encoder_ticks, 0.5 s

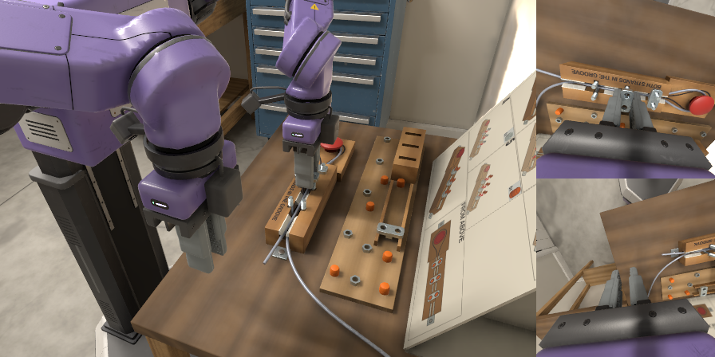R joints 160 53 25 122 -34 -87 68, 418 -277 143, 0 0 -100, 1 100 0, 18. L joints 126 8 53 101 -35 -70 92, 437 -6 64, 0 0 -100, -4 100 0, 19. Torso joints 707. Base. Camera 623 -520 472, -36 71 -60, 91 42 -5
3867,2656,2329,3431,1657,1055,2816,18,3486,2139,2655,3192,1649,1257,3091,19,707,0,0,2048

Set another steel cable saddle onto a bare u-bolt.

3867,2657,2329,3431,1656,1056,2817,18,3470,2141,2657,3192,1629,1260,3100,0,707,0,0,2048
